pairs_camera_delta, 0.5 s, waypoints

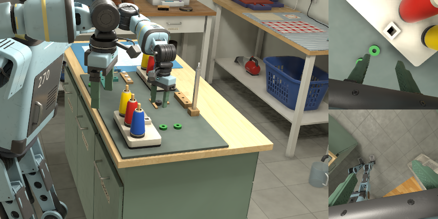R -159 -39 1244, -8 90 42, -17 41 -90, 110. L -22 -30 1965, -12 91 39, -75 -34 57, 52. Base. Camera 936, 8 -90 -42

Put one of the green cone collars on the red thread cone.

R: position x=+0 y=+0 z=+0 | L: position x=+20 y=+71 z=+27 rotation rx=+1.4 ry=+9.5 rz=+1.9 | base forward=+0 left=+0 turn_left=+0.0
